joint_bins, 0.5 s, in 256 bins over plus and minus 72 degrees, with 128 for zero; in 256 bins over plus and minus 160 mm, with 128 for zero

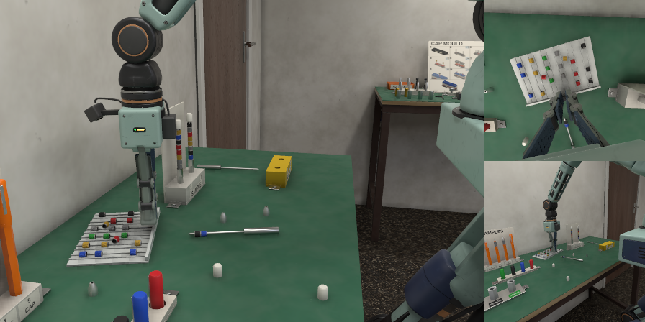R joints -4 50 4 89 -5 41 -5, 582 64 42, 1 0 -100, 27 -96 0, 8. Torso joints 345. Base. Camera 298 717 340, 18 -94 -29, -98 -18 0

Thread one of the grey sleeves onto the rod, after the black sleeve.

126 123 128 144 127 117 130 0 128 128 128 128
